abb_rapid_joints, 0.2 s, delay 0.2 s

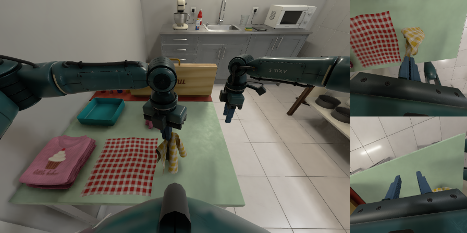R joints 101 35 -112 79 -76 81 -43, 527 -218 963, -9 -2 -100, -99 12 8, 39. L joints 94 22 -91 107 95 -89 62, 389 27 1006, -1 -1 -100, -39 -92 1, 2. Torso joints 416. Base. Head 0 43. Camera 112 0 1349, 73 0 -68, 0 -100 0
T_ROB_R: MoveAbsJ [101.0,35.1,-111.6,79.2,-75.5,81.5,-42.6], vmax, fine, tool0;
T_ROB_R: g_MoveTo 39.4;
T_ROB_L: MoveAbsJ [94.4,21.8,-90.6,106.8,94.6,-89.4,62.3], vmax, fine, tool0;
T_ROB_L: g_MoveTo 1.7;
Set_torso [415.9];
Set_base [0.0,0.0,0.0];
Set_head [-0.1,43.1];

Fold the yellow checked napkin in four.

T_ROB_L: MoveAbsJ [90.7,19.5,-93.7,107.2,89.9,-86.2,78.9], vmax, fine, tool0;
T_ROB_L: g_MoveTo 0.0;
